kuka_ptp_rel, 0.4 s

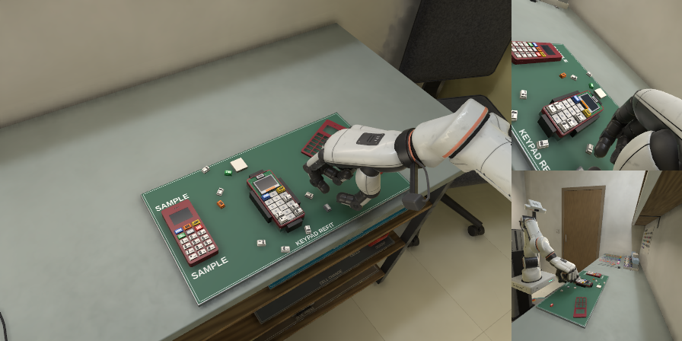R joints 29 1 112 29 58 -93, 573 -125 48, 6 4 -100, 91 41 7, 4, tips 24 48 155, 25 85 157, 9 61 105, -14 57 94, -30 55 85. Torso joints 331. Base. Camera 262 267 688, 53 -35 -77, -50 -86 5

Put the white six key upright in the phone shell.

PTP_REL {A1 -2.02, A2 -6.46, A3 7.21, A4 -6.86, A5 -18.72, A6 34.17}
